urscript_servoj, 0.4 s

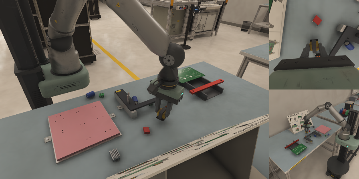R joints 77 42 17 90 -15 51 -77, 283 -522 54, 0 0 -100, -39 92 0, 31. Torso joints 518. Base. Camera -47 -850 460, 43 70 -56, 86 -51 2
servoj([1.3423, 0.7338, 0.3019, 1.5622, -0.2581, 0.8838, -1.3525])
rq_move(182)
set_torso([0.518])
set_base([0.000, 0.000, 0.0000])

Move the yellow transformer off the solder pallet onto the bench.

servoj([1.3385, 0.7464, 0.2970, 1.5702, -0.2622, 0.8636, -1.3486])
rq_move(198)
